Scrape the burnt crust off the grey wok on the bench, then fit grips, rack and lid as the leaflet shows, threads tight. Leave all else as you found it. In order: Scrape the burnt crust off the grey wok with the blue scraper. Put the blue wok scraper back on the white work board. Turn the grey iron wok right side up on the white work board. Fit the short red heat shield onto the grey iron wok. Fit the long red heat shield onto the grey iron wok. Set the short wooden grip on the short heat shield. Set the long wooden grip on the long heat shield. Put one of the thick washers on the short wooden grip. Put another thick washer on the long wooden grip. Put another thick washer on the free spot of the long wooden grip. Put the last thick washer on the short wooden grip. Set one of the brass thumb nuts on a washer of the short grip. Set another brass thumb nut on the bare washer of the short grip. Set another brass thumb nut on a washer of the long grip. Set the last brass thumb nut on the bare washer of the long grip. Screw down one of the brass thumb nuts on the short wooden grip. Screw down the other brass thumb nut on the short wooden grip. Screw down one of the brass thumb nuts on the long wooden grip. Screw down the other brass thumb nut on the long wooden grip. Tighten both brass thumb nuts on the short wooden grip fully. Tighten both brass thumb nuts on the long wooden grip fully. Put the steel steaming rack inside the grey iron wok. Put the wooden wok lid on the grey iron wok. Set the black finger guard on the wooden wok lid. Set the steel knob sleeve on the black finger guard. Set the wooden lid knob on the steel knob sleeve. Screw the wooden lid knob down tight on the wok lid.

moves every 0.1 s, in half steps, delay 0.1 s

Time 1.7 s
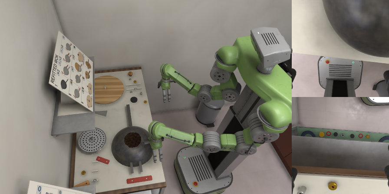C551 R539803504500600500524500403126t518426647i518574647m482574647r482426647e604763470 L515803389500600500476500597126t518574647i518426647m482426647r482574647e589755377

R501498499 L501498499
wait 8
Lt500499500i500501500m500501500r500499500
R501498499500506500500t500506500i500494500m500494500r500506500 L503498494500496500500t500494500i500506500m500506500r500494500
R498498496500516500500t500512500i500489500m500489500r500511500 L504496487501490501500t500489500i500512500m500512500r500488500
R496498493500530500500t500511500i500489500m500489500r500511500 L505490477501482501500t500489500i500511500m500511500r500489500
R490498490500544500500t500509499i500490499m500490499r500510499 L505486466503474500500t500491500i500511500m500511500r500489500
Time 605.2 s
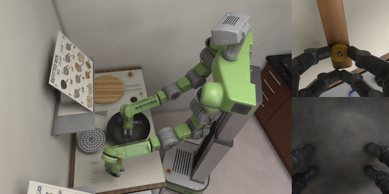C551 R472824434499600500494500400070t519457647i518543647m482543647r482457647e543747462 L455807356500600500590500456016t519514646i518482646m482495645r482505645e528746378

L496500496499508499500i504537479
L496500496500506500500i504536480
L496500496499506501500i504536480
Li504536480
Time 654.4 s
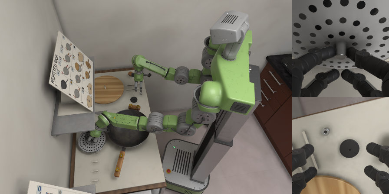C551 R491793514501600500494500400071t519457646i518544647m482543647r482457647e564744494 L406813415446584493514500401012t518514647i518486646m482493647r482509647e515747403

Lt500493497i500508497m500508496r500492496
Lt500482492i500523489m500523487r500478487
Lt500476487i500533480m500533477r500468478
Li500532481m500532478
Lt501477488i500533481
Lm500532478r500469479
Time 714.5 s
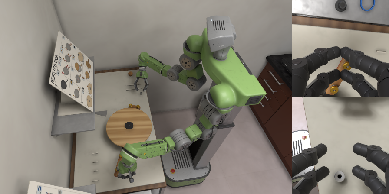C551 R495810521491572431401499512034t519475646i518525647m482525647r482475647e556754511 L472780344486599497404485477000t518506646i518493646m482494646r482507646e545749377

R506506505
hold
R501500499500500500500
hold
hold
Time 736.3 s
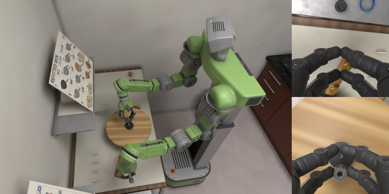C551 R474785433515592464408500461006t518489645i518511644m482515646r482484646e534748481 L472781344486599497404485477000t518506646i518493646m482494646r482507646e545748377

Rt500504498i500494497m500488495r500512495
Rt500507497i500489496m500484494r500515494
Rm500485494
Ri500495498
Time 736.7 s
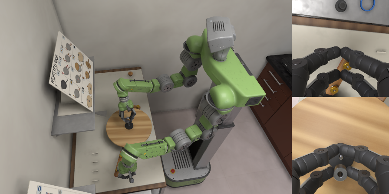C551 R474785433515592464408499461000t518492643i518505642m482514646r482485646e534749481 L472780344486599497404485477000t518506646i518493646m482494646r482507646e545748377

R501498501t500497502i500504502m500494498r500507498
Rt500495502i500508503m500498499r500503499
hold
R502498504t500501499i500500499m500492497r500508497
Rt500507497i500491496m500485494r500514494
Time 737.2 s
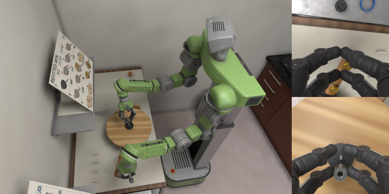C551 R474785433515592464408499461008t518488645i518512645m482515646r482484646e534749481 L472780344486599497404485477000t518506646i518493646m482494646r482507646e545748377

Ri500490496m500484494r500515494
Rm500485494
Rt500499500i500499500m500490496r500511496
Rt500494502i500507503m500498499r500503499
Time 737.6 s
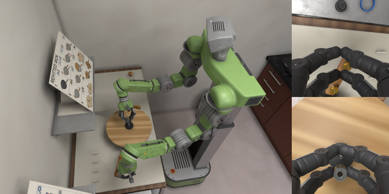C551 R473785433515592464408499461000t518493643i518505642m482514646r482485646e534749481 L472780344486599497404485477000t518506646i518493646m482494646r482507646e545748377

Rt500495502
R504498498t500499501i500503501m500494498r500506498
R504500496t500505498i500494497m500487495r500512496
R505502489t500507497i500490495m500484494r500515494
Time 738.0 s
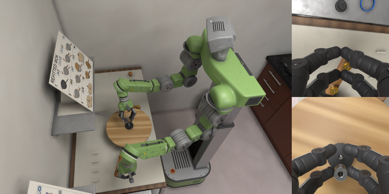C551 R474785433515592464408499461006t518489645i518510644m482515646r482484646e534749481 L472780344486599497404485477000t518506646i518493646m482494646r482507646e545748377

R508504483
R509506481i500496498
R509508484t500496502i500506503m500496499r500504499
R507508490t500495502i500508503m500497499r500502499
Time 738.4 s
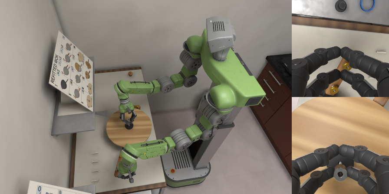C551 R475786430515592464408499461000t518492643i518505642m482514646r482485646e535749480 L472780344486599497404485477000t518506646i518493646m482494646r482507646e545748377

R504504496m500497499
Rt500502499i500497499m500490496r500510497
Rt500507497i500489496m500485494r500516494
Rm500485494
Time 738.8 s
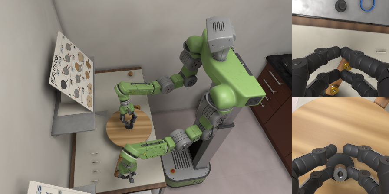C551 R475787428515592464408500461000t518491644i518507643m482515646r482485646e535750479 L472780344486599497404485477000t518506646i518493646m482494646r482507646e545748377

Ri500494497
Rt500499500i500501500m500490496r500509496
Rt500495502i500508503m500497499r500502499
hold
R501500501t500499501i500502501m500493498r500507498
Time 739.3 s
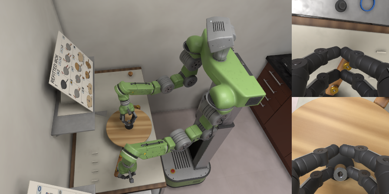C551 R475787428515592464408499461001t518491644i518507643m482515646r482484646e535750479 L472780344486599497404485477000t518506646i518493646m482494646r482507646e545748377

R501502501t500505498i500492497m500487495r500514495 Lr500497499
R503502503t500507497i500489495m500485494r500516494
R503504503i500492496r500515494
R503504503t500502499i500497498m500486494r500513495 Lm500503498
